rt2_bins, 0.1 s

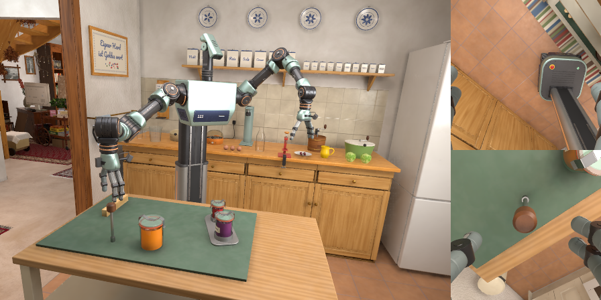R 483 -607 206, 0 0 -100, 97 23 0, 88, tips 0 -53 146, 12 52 147, -12 51 147. L 458 376 345, 0 0 -100, 0 -100 0, 126, tips 0 75 145, 12 -74 147, -12 -74 147. Base. Camera 1461 -775 604, -81 53 -24, 54 84 5

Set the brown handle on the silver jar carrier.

0 127 128 121 128 128 128 123 128 131 128 128 126 128 128 125 128 128 128 128 128 128 128 0 128 128 128 128 128 128 128 128 128 128 128 128
